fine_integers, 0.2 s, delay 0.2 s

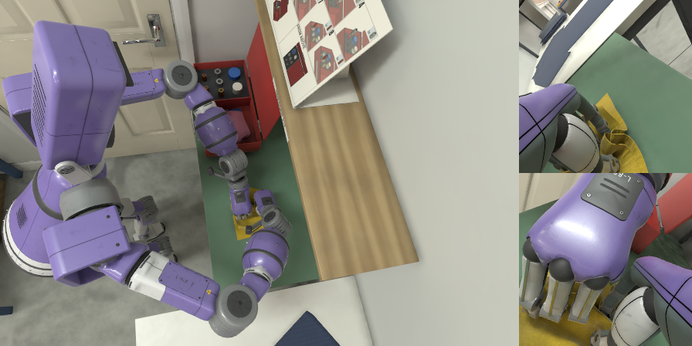R 489 -177 16, 1 2 -100, 28 96 2, 8, tips 15 29 125, 21 55 126, 4 50 125, -12 47 122. L 424 -163 16, 15 -7 -99, 28 96 -2, 12, tips 14 -31 125, 21 -66 126, 4 -49 126, -13 -47 122. Base. Camera 259 -389 1113, 24 28 -93, 89 -43 11
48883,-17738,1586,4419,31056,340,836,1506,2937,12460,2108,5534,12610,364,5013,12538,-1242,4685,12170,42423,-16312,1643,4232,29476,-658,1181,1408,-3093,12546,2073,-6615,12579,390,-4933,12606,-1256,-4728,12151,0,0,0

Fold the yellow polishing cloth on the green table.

48779,-17948,1182,4399,31086,278,0,1806,5694,11473,1953,3944,11931,449,4140,12176,-1241,4705,12167,42478,-16085,1247,4250,29515,-522,0,1531,-4105,12291,2071,-5727,12463,433,-4702,12453,-1249,-4837,12135,0,-25,-4
